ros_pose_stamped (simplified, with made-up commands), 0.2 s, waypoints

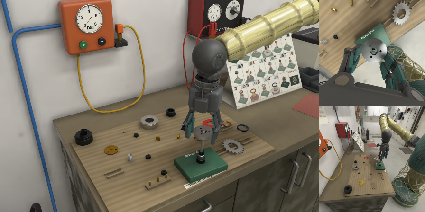R 588 -178 156, -1 0 -100, -97 -26 1, 61. Camera 251 450 654, 53 -68 -51, -78 -62 1
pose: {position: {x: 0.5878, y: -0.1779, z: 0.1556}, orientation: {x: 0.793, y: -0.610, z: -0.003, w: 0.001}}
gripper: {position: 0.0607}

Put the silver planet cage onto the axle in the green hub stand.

pose: {position: {x: 0.5876, y: -0.1776, z: 0.1215}, orientation: {x: 0.793, y: -0.610, z: -0.003, w: 0.001}}
gripper: {position: 0.0509}
